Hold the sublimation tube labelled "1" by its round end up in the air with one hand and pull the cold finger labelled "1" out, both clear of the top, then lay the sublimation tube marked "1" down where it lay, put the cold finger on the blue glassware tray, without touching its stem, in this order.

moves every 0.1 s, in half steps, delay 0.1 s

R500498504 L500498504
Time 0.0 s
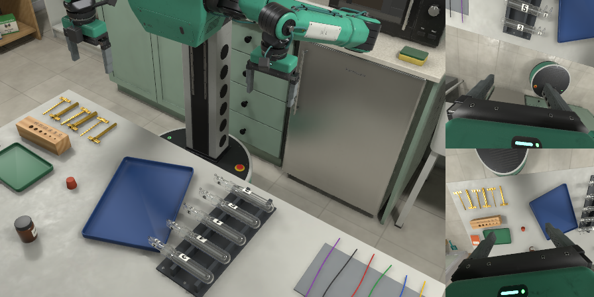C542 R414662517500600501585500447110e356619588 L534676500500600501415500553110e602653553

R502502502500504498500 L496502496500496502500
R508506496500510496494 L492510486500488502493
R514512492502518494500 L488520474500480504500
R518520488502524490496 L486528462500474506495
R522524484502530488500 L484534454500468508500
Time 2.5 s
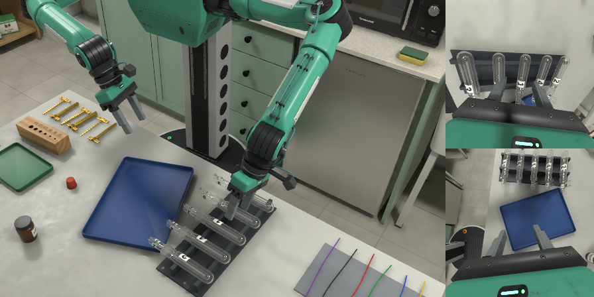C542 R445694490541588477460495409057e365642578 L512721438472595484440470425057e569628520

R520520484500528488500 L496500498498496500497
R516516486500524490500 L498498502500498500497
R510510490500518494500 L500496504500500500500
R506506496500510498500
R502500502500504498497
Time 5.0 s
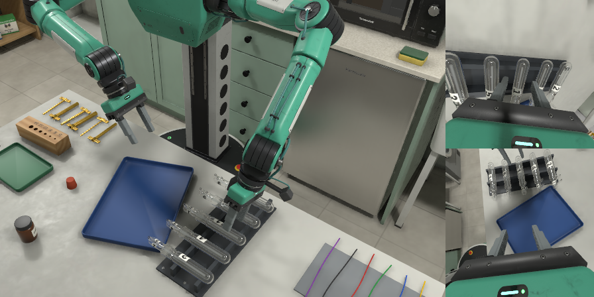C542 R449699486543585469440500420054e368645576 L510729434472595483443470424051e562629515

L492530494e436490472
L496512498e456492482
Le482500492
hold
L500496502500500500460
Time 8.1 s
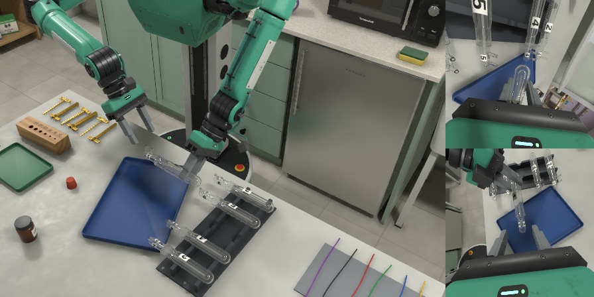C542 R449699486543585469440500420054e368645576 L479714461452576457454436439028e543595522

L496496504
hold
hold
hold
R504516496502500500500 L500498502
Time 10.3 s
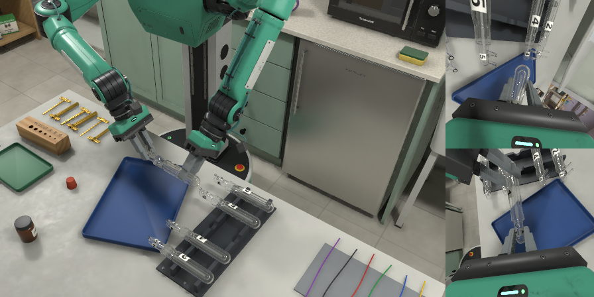C542 R452713482543586472440505420019e376654573 L478714462451576457454436439028e542594522

R472498522
R464496528
R454496536
R444496542
R440496546
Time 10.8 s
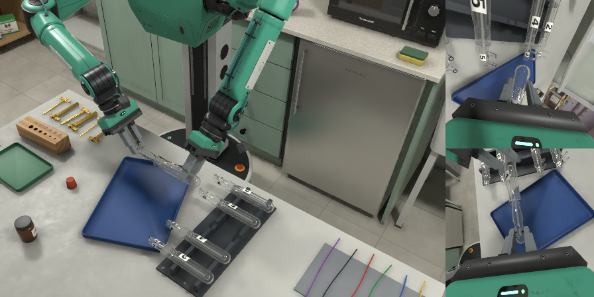C542 R443713489543586472440505420018e365653578 L479714461451576457454436439028e542595522

R438496548
R438496548500500500500
R438496548
R442496546e446494542
R452498538e462494530
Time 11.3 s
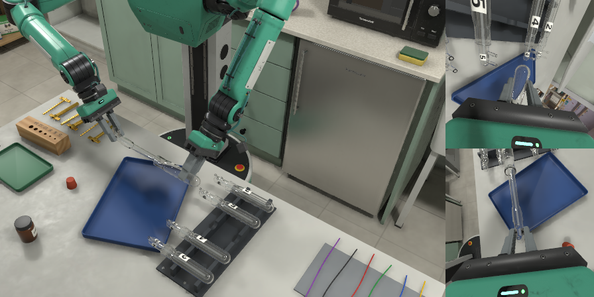C542 R426712502543586472440504420018e347652589 L479714461452576457454436439028e543595522

R466498528
R482498516
hold
hold
hold
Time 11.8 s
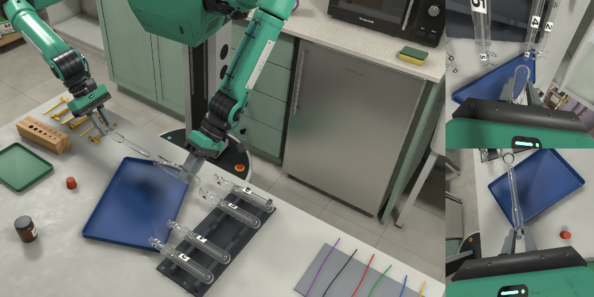C542 R420712506543586472440505420018e340651595 L479714461452576457454436439028e543595522

hold
R506504494500506500500 L514496488504500496500
R516510484498512500500 L532496472510500492500
R528516474498518502500 L550496452514500490500
R532520466498524502500 L564496440518498488500
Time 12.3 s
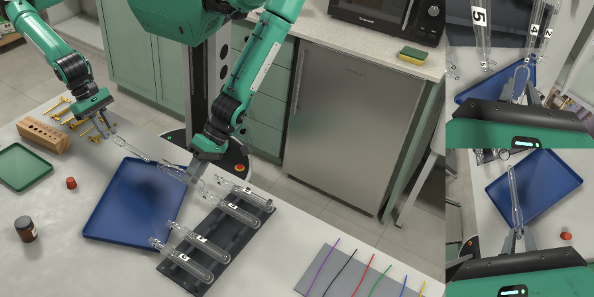C542 R422714504541586469435504424018e342651593 L483714457455580461452441435028e548598522

R536526460498530504500 L574496432522498484500
R538528456498532502500 L574496430522500482500
R538528456498532502500 L572504432522500484500
R538528458498532502500 L568522438520500484500e470550464
R536522462498528502500 L548552458514500488500
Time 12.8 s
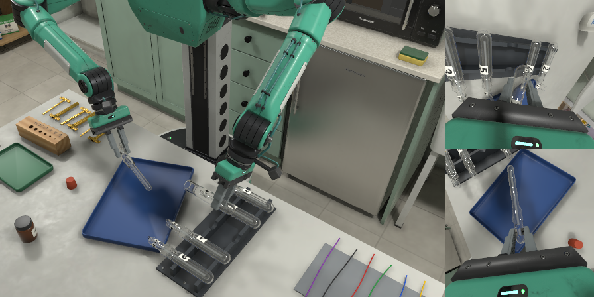C542 R432722491528587459416502446018e355651583 L503716437467592479445463425028e561615520

R530520468498524502500 L524574478508500494500
R520514478498518502500 L510572494
R514508486500514502500 L502558502
R508502496 L498538504e474518484
L498526504e468504486
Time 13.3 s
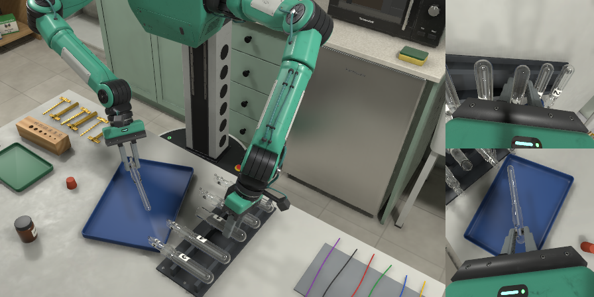C542 R439727484519587455407500462018e369652576 L508733432471594484443470424028e555627513

R498498504498500500500
L500502504
hold
R502496502
hold
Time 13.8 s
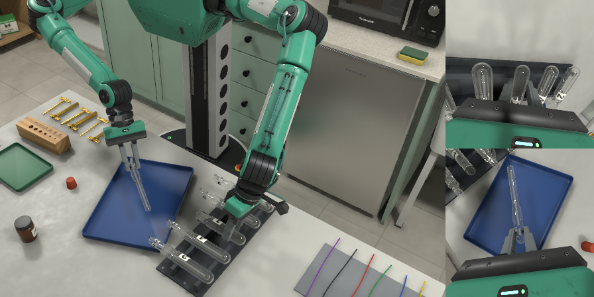C542 R439727484518587454407500462018e369652576 L508736432471594484443469424028e551627511

hold
L498498502500500498521
hold
hold
hold
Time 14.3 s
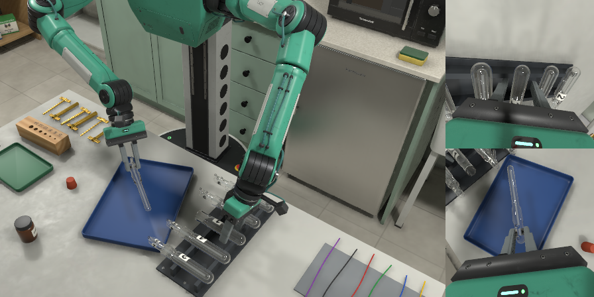C542 R439727483518587454407500462018e369652576 L508736432472595484443470424049e550627511

L504484506
L508466510
L512442516
L516420522500500500503
L520410522500500500527
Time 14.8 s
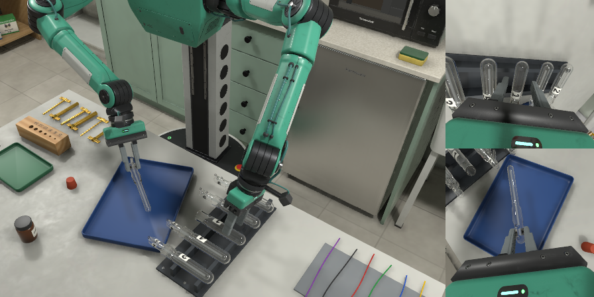C542 R439727483519587454407500462018e369652576 L510728434472595484443470424049e554622513

L520412522e542470534
L516424520500500500517
L514444514
L508464510
hold
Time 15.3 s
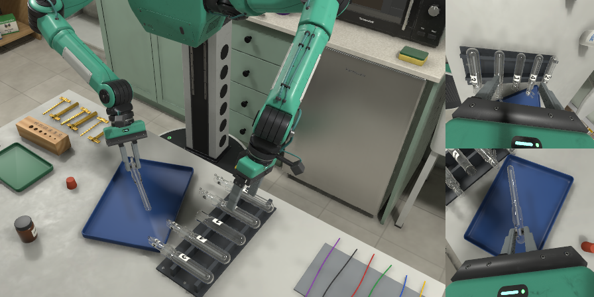C542 R439727484518587454407500462018e369652576 L515708438471594483443469424087e564613523

hold
hold
hold
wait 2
L500494504
hold
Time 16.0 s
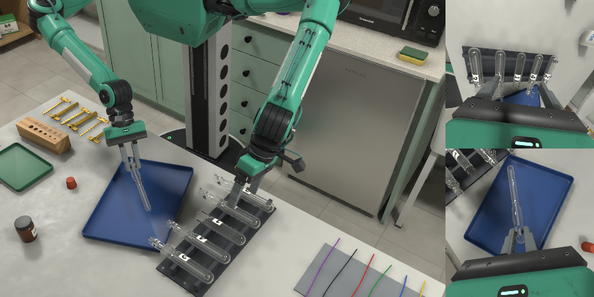C542 R439727484519587454407500462018e369652576 L515708438472594483443470424087e565612523

hold
hold
R498512504 L500498502
R498530504
R500540502
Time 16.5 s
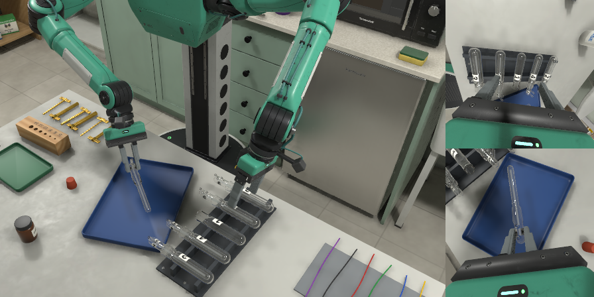C542 R439729484518587454407500462018e369653576 L515708438472594483443470424087e565612523

R500542502500500500500
R500536504e514522496 L500496504
R498528504e512516496
R498518502
R500514504
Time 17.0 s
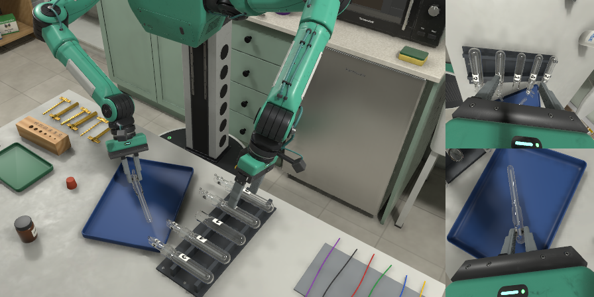C542 R439740484518587454407500462018e371659575 L515708438472594483443470424087e565612523

R500506504
R500502504
hold
hold
R500502504502500500526
hold
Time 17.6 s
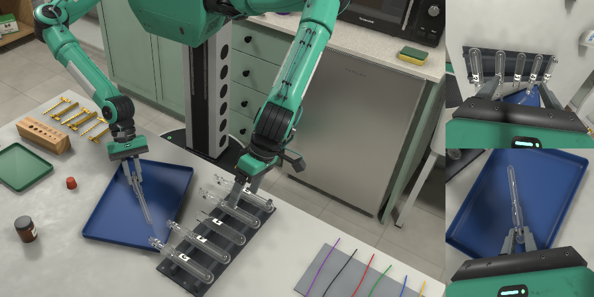C542 R439741484519587454407500462018e372660575 L515708438472594483443470424087e565612523

hold
hold
R498486506
R496468510
R494446516500500500509
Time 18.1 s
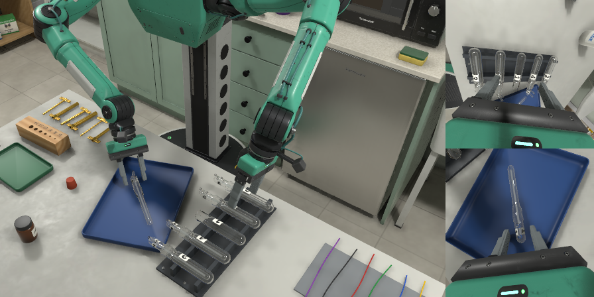C542 R439740484519587455407500462044e372660575 L515708438472594483443470424087e565612523

R492424520
R490412524500500500533
R490414524
R492428520500500500513
R494444514
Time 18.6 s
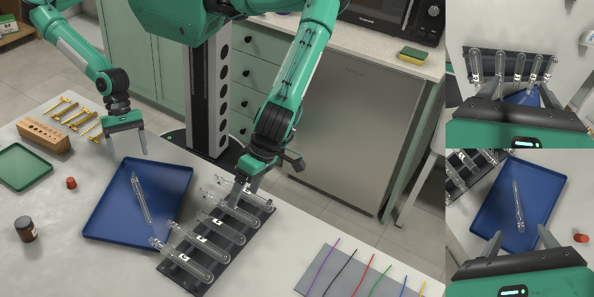C542 R437719489519587454407500462087e364647578 L515708438472594483443470424087e565612523

R498466510
R498486506
hold
hold
hold
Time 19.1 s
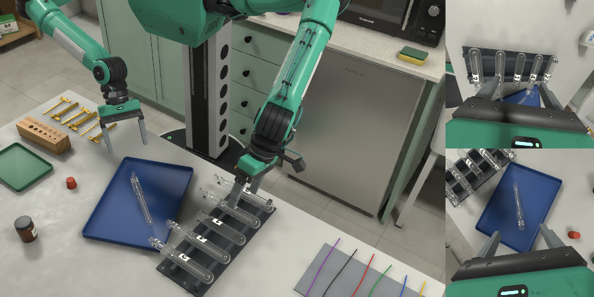C542 R436713490518587455407500462088e362642579 L515708438472594483443470424087e565612523

hold
hold
hold
hold
hold
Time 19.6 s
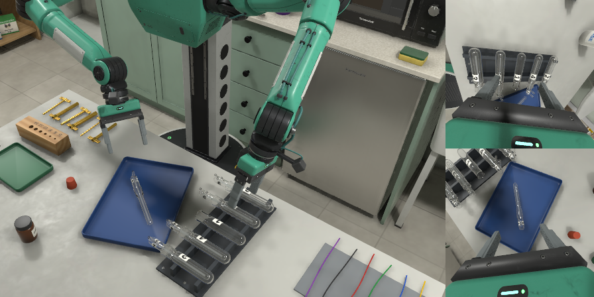C542 R436713490518587455407500462088e362642579 L515708438472594483443470424087e565612523

done
